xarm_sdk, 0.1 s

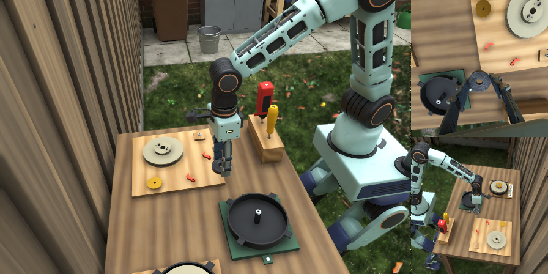R 464 35 974, 1 0 -100, 12 -99 0, 57. Base. Camera 609 643 1603, -12 -75 -65, -99 17 -1
arm.set_servo_cartesian([464.0, 34.5, 974.0, -179.8, -0.3, 6.7])
arm.set_gripper_position(350)
base.move(0.0, 0.0, 0.0)

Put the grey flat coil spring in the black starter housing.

arm.set_servo_cartesian([443.1, 81.1, 975.0, -179.7, 0.1, 12.2])
arm.set_gripper_position(276)
base.move(-0.2, -0.1, 0.0)
